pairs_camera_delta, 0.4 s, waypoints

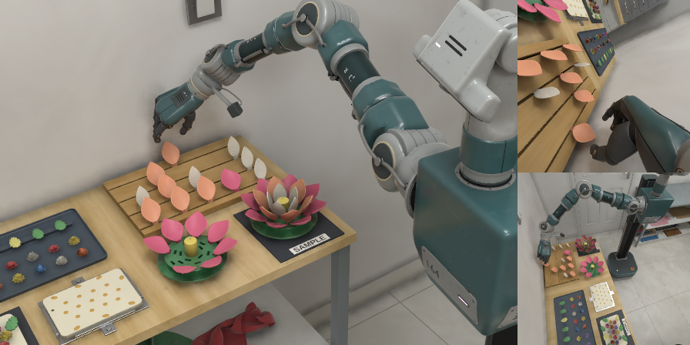R -203 -88 1782, -23 51 83, -84 32 -44, 32, tips 15 14 125, 15 79 126, 6 44 74, -10 40 66, -21 39 59. Base. Camera 1035, -5 -82 -57

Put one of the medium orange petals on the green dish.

position x=-4 y=+38 z=+35 rotation rx=+1.3 ry=+0.2 rz=+0.4 grip=-1 thumb thumb_x=+0 thumb_y=+0 thumb_z=+0 index index_x=+0 index_y=+0 index_z=+0 middle middle_x=+0 middle_y=+0 middle_z=+0 ring ring_x=+0 ring_y=+0 ring_z=+0 little little_x=+0 little_y=+0 little_z=-1 | base forward=+0 left=+0 turn_left=+0.0
